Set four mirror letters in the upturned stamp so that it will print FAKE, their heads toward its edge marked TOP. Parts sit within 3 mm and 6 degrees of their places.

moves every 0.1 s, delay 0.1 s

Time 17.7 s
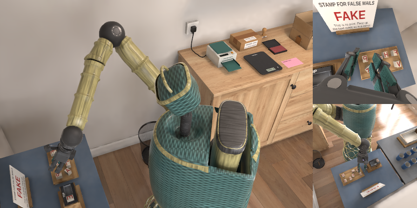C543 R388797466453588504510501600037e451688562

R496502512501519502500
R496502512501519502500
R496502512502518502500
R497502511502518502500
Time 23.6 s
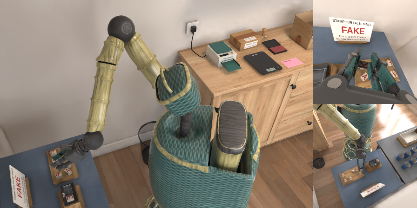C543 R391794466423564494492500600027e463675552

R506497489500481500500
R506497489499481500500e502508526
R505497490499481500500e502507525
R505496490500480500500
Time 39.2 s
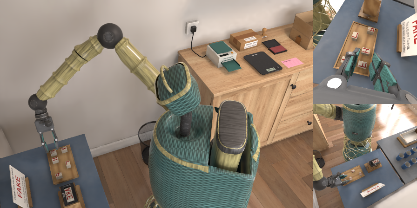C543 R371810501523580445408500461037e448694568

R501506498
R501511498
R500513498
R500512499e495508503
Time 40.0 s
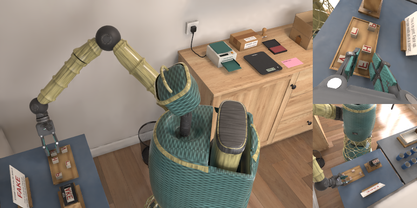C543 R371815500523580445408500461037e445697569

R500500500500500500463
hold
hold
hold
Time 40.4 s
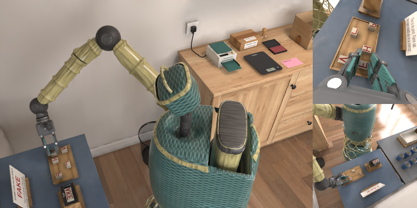C543 R371815500523580445408500461027e445697569

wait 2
R501489499
R501478498
R505467490
R511463480
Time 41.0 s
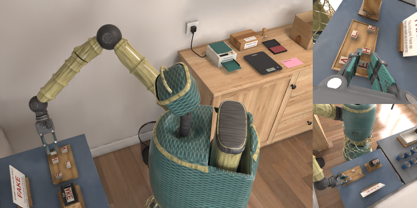C543 R371811500523580445408500461027e447694568

R517468468
R522477459
R524484455
R524488454e508486481
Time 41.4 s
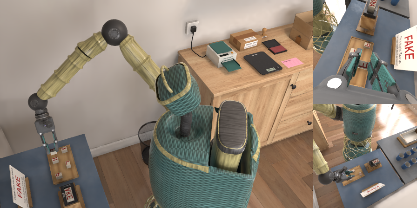C543 R378797487523581445408500461027e454685562

R525488454e508487481
R525489454e508487479
R525488454e508488478
R525489454e508489477
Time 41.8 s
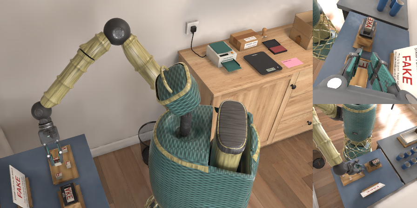C543 R389792467523580445408500461027e458678552

R525490454e508490477
R524493456e506492478
R518499466e502496482
R513505477e498500488
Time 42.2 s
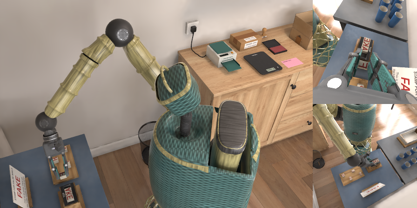C543 R400788447523581445408500461027e462673541

R506505488e496502495
R501504497e497502499
Re498502501
hold
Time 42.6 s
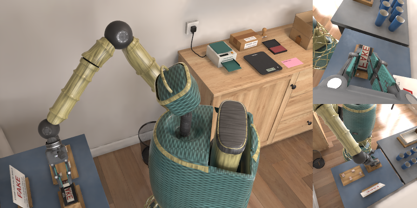C543 R404790440523580445408500461027e461674538

hold
R500501499
R500503499
R500507500501499500500
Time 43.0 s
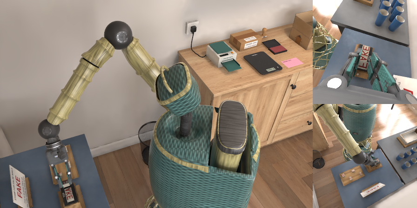C543 R404791440523580445408500461027e461674538

R500510500
R501510499500500500500
R501509499
R500508500
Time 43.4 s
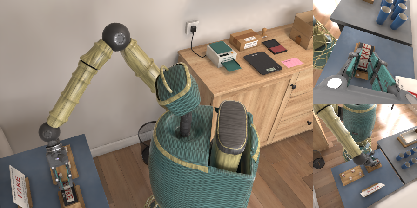C543 R404795440524580446408500460027e459675537

R500508500
R500506500
R500505500
hold
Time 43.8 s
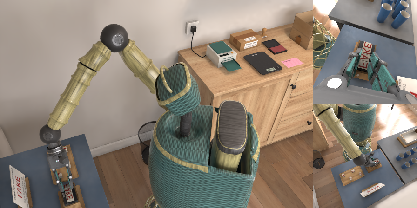C543 R404798440524580446408500460027e457677537

hold
R501502500500500500510
hold
hold
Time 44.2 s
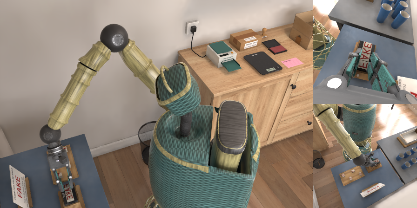C543 R404798440524580445408500460030e457677537

hold
hold
hold
hold
R500491500
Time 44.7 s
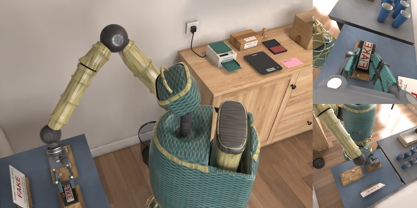C543 R404798440524580445408500460037e457677537

R500481500500501501530
R504472503500505501500
R510469506500510500540
R515471509500514500537
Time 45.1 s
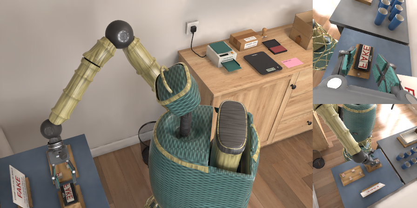C543 R405789441520580444406499465070e462673538

R519476512500516500533
R522480514500517499500
R523483515500517499500
R523486515500516500500
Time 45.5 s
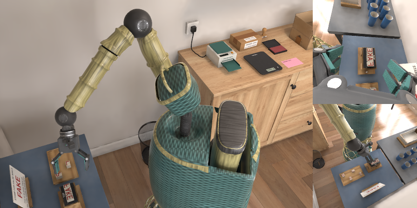C543 R414779447506580440401500490111e481663542

R522488514500514500500
R518490512500509500500
R514492509501505500500
R508496505
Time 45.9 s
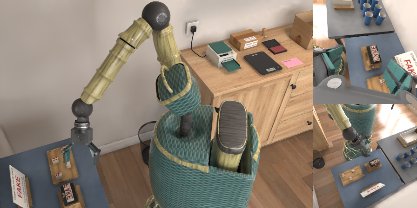C543 R423774453495580440400499508111e499656546

hold
hold
hold
hold
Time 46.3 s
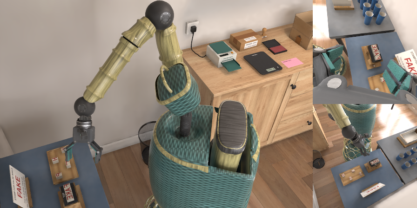C543 R424773454494580441400499509111e503655546

hold
hold
hold
hold
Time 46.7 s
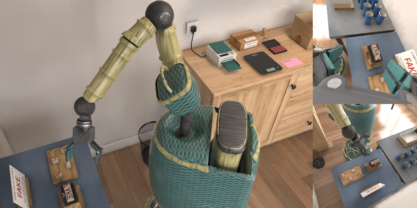C543 R424773454494580441400499509111e503655546

hold
hold
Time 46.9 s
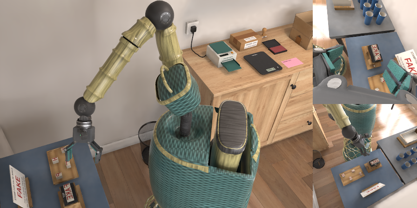C543 R424773454494580441400499509111e503655546

hold
hold
hold
hold
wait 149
done
